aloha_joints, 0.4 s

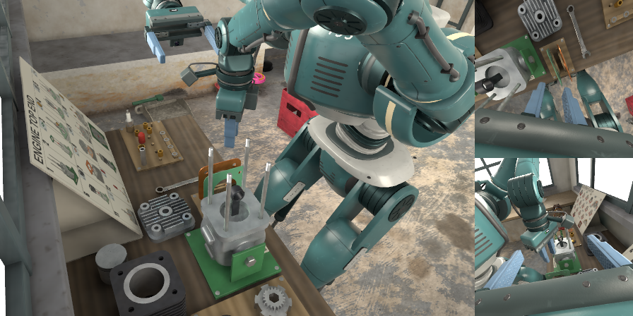R joints 97 86 -95 131 -20 47 -73, 317 -139 1071, 0 97 -26, 100 -1 -1, 110. L joints 127 6 -113 121 -62 57 62, 277 -17 936, -1 -1 -100, -59 -81 2, 30. Torso joints 338. Base. Camera 563 511 1366, -39 -67 -63, -89 45 6
[2.219, 0.109, -1.981, 2.109, -1.089, 0.999, 1.086, 0.28, 1.697, 1.509, -1.654, 2.292, -0.354, 0.826, -1.274, 1.00, 0.338, 0.000, 0.000, 0.000]

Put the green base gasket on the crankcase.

[2.231, 0.044, -2.067, 2.116, -1.112, 0.892, 1.408, 0.28, 1.698, 1.509, -1.654, 2.292, -0.354, 0.827, -1.273, 1.00, 0.338, 0.000, 0.000, 0.000]
